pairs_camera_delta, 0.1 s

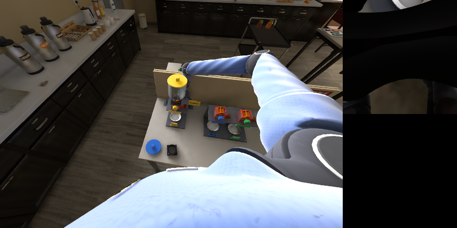R 113 -119 1124, 0 56 83, -93 -30 21, 58, tips 0 -41 176, 15 40 178, -15 39 178. Base. Head -15 56. Camera 929, 0 -55 -83

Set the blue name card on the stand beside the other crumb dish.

position x=+0 y=-1 z=+0 rotation rx=+0.1 ry=+0.0 rz=+0.0 grip=-5 thumb thumb_x=+0 thumb_y=+4 thumb_z=+0 index index_x=+0 index_y=-5 index_z=-1 middle middle_x=+0 middle_y=-4 middle_z=+0
